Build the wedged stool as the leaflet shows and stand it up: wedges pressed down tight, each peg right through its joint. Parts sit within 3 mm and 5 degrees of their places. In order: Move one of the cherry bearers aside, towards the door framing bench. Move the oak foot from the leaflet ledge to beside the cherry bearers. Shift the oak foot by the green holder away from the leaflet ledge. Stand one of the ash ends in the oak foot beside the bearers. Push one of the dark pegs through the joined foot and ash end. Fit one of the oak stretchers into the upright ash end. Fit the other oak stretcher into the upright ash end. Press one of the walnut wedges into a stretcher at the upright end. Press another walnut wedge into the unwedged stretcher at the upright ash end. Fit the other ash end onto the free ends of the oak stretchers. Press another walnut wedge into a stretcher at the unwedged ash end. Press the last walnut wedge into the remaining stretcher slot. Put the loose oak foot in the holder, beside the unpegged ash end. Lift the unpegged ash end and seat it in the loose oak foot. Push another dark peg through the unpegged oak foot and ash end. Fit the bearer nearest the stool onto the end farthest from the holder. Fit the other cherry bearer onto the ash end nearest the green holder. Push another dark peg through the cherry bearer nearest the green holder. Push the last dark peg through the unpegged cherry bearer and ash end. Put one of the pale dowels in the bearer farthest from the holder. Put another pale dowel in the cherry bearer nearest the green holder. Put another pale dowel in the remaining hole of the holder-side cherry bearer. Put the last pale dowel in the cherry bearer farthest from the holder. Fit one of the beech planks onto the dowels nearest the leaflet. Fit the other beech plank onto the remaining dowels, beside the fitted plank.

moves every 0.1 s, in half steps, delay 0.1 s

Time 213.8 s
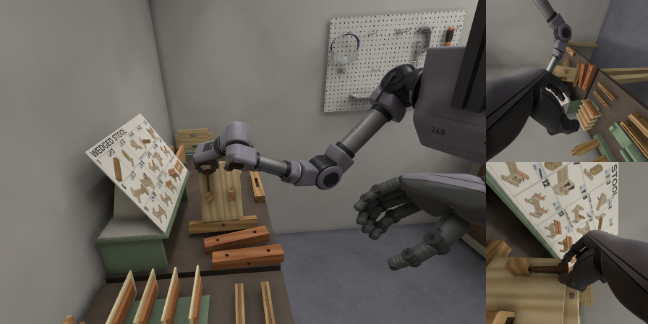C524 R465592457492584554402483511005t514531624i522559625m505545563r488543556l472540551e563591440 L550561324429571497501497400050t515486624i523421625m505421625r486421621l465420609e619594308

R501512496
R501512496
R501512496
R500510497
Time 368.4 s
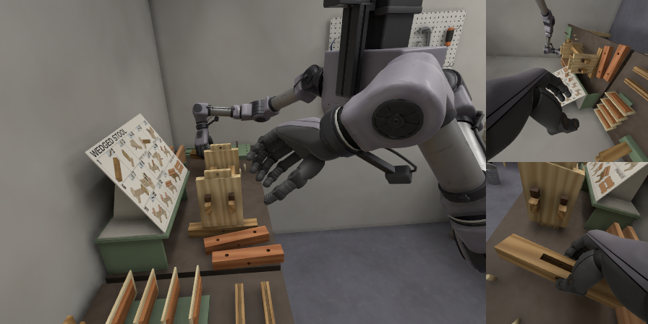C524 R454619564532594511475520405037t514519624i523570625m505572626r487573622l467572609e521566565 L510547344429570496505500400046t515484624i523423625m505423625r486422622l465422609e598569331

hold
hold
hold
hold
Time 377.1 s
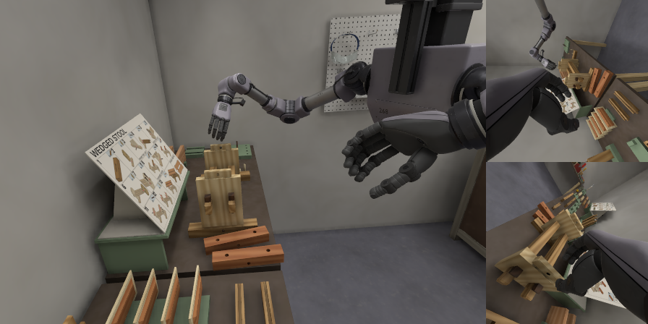C524 R476579514466594495508498400040t515519624i523575625m505575625r487575622l466575610e558567558 L554548346429570496505500400046t515484624i523423625m505423625r486422622l465422609e643569333

hold
hold
hold
hold
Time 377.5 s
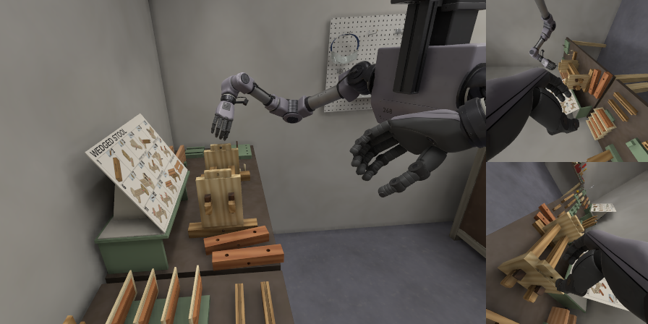C524 R477578515466594495508498400040t515519624i523575625m505575625r487575622l466575610e558567558 L555548346429570496505500400046t515484624i523423625m505423625r486422622l465422609e643569333

hold
hold
hold
R501500498
R501500498503500500500
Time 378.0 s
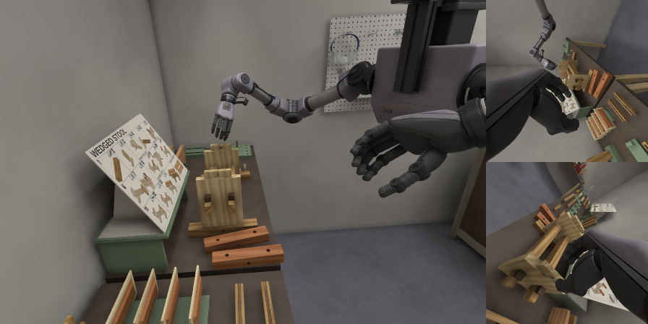C524 R477578514466594495508498400040t515519624i523575625m505575625r487575622l466575610e558567558 L555548346429570496505500400046t515484624i523423625m505423625r486422622l465422609e643569333

hold
hold
hold
hold
hold
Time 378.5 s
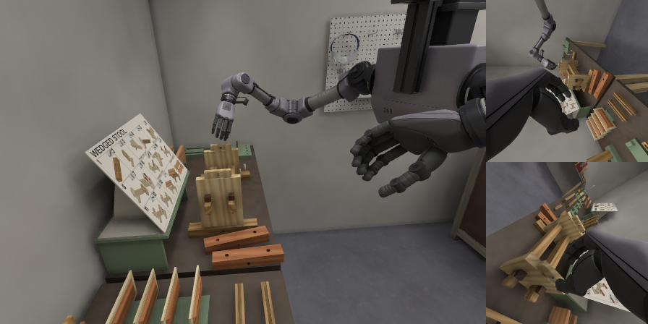C524 R477578514466594497508499400040t515519624i523575625m505575625r487575622l466575610e558568557 L555548346429570496505500400046t515484624i523423625m505423625r486422622l465422609e643569333

R498502499
hold
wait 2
R497508500
R494518500
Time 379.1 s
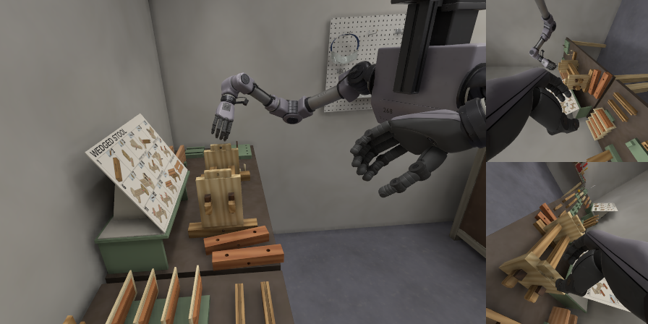C524 R477579514466594497508499400040t515519624i523575625m505575625r487575622l466575610e558568557 L555548346429570496505500400046t515484624i523423625m505423625r486422622l465422609e643569333

R490530499497498500500
R486538498
R486538498500500500500
R488530498
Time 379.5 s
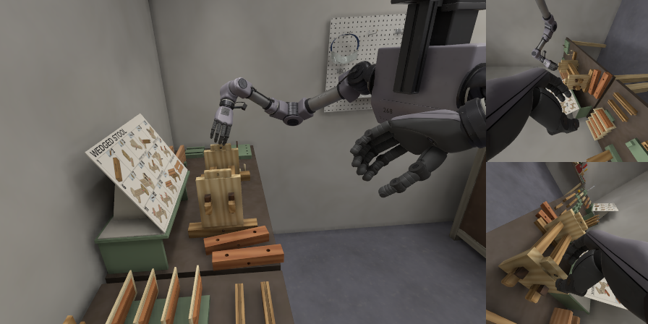C524 R474586514466594495509498400040t515519624i523575625m505575625r487575622l466575610e558571554 L555548346429570496505500400046t515484624i523423625m505423625r486422622l465422609e643569333

R493520499
R496514499
hold
hold
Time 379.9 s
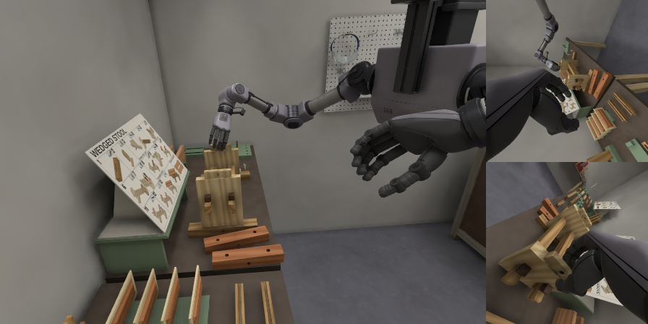C524 R473590514466594495509498400040t515519624i523575625m505575625r487575622l466575610e558573552 L555548346429570496505500400046t515484624i523423625m505423625r486422622l465422609e643569333

hold
Rt500503500i500497500m500497500r500496500l500499500
Rt500504500i500495500m500496500r500495500l501497500
Rt500504500m500496500r500495500
Rt500503500i500495500m500496500r500495500l501497500
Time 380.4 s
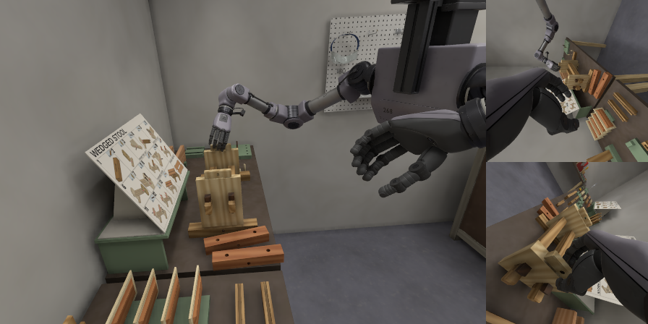C524 R473590514466594496509498400034t515522624i523571625m505572625r487571622l466573610e558573552 L555548346429570496505500400046t515484624i523423625m505423625r486422622l465422609e643569333

Rt500503500i500495500m500496500r500495500l501496500
Rt500503500i500495500m500496500r500495500
Rt500503500i500495500m500496500r500495500l501496500
Rt500503500i500495500m500496500r500495500l501494500
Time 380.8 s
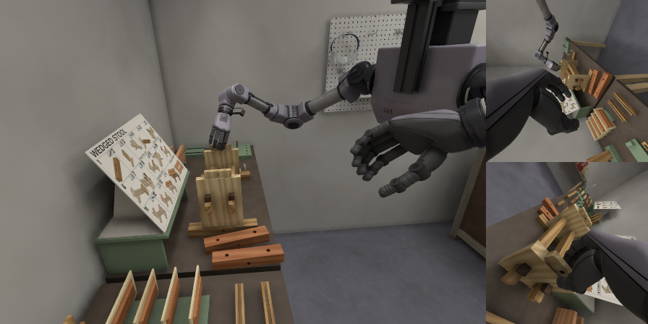C524 R473590514466594496509498400025t515526624i522565625m505567625r488565622l467569610e558573552 L555548346429570496505500400046t515484624i523423625m505423625r486422622l465422609e643569333

Rt500503500i500495500m500496500r500495500l501494500
Rt500504500i500495500m500496500r500494500l501494499
Rt500504500i500495500m500496500r500494500l501493499
Rt500504500m500496500r501494500l501494500
